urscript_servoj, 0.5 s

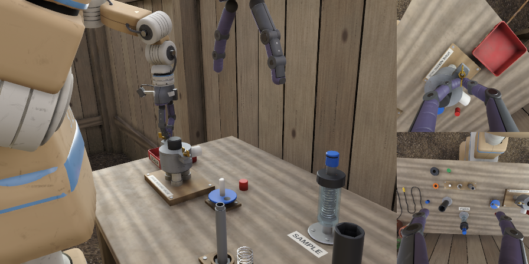R joints 154 14 -123 99 -69 58 77, 344 -177 1216, 0 0 -100, 0 100 0, 126, tips 0 -74 146, 0 74 147. L joints 113 35 -122 98 -68 15 15, 413 300 965, 0 0 -100, 72 70 0, 0, tips 0 5 145, 0 -10 146. Torso joints 539. Base. Camera 37 -594 1296, 44 83 -33, 87 -49 -6
servoj([2.6933, 0.2411, -2.1496, 1.7213, -1.1966, 1.0144, 1.3488]) # right
rq_move(0) # right
set_thumb([0.000, -0.074, 0.146]) # right
set_index([0.000, 0.074, 0.147]) # right
servoj([1.9693, 0.6185, -2.1326, 1.7137, -1.1952, 0.2613, 0.2595]) # left
rq_move(255) # left
set_thumb([0.000, 0.005, 0.145]) # left
set_index([0.000, -0.010, 0.146]) # left
set_torso([0.539])
set_base([0.000, 0.000, 0.0000])

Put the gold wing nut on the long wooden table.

servoj([1.9949, 0.6210, -2.1222, 1.7201, -1.2177, 0.2820, 0.2600]) # left
set_thumb([0.000, -0.005, 0.140]) # left
set_index([0.000, 0.005, 0.138]) # left
set_base([0.000, 0.000, -0.0002])
